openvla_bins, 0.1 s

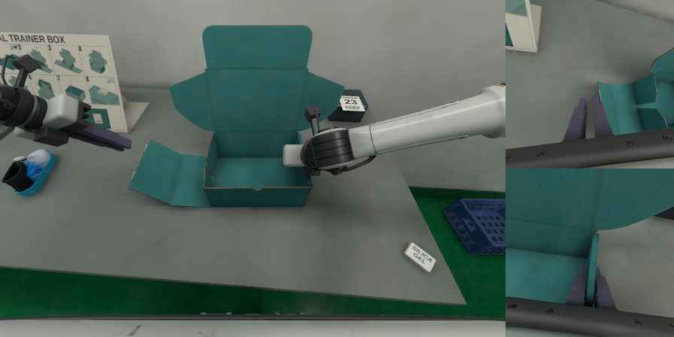R 133 -24 593, -1 3 100, 100 0 1, 13. L -336 -62 506, 31 21 93, 94 -23 -27, 13. Base. Head 0 52. Camera 483, 0 -62 -78

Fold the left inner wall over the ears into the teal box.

128 128 128 128 128 128 27 130 135 146 128 133 124 26 128 128 128 128 128
